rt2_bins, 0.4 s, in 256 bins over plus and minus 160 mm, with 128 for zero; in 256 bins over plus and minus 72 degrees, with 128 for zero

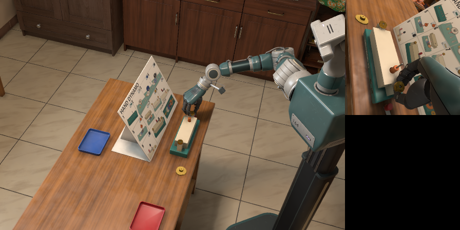R 263 -510 89, 1 0 -100, 99 16 1, 20, tips 15 29 125, 24 64 126, 6 63 126, -10 41 66, -21 39 60. Base. Camera 983 747 1481, -31 -64 -70, -92 39 6

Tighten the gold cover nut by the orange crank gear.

0 128 129 128 128 128 101 248 128 132 127 128 124 127 128 125 126 128 128 124 129 128 125 128 128 128
